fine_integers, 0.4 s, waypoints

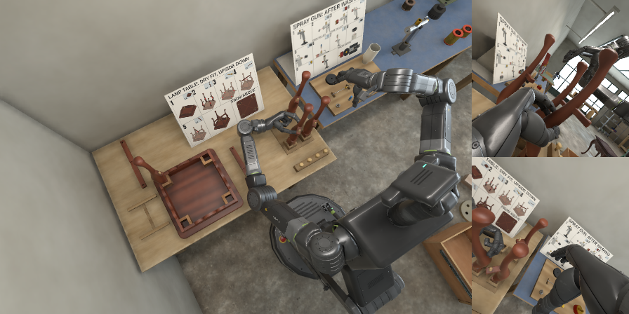R 470 -184 327, 0 0 -100, 100 0 0, 96, tips 15 -12 123, 21 106 124, 4 106 125, -13 107 122, -28 104 102. L 487 -12 173, -82 -55 -13, -52 83 -20, 25, tips 14 -26 124, 24 -65 125, 6 -66 125, -10 -40 61, -21 -40 55. Base. Camera 218 447 1181, 27 -16 -95, -51 -86 0
46975,-18409,32697,-22205,-22206,39,9600,1499,-1196,12309,2110,10564,12424,397,10618,12530,-1253,10668,12163,-2813,10436,10223,48748,-1171,17293,3332,-17025,5928,2509,1444,-2559,12425,2424,-6495,12535,647,-6642,12500,-954,-4029,6086,-2072,-4030,5489,0,0,0

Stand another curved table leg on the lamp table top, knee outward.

46982,-18427,32691,-22213,-22199,22,9600,1493,-1193,12310,2112,10562,12425,394,10616,12531,-1256,10666,12164,-2815,10434,10224,48716,-1169,21030,3325,-17022,5942,1093,1688,-4547,11812,2268,-5424,12234,596,-5541,12103,-952,-4077,5723,-2109,-4099,5214,-5,0,5
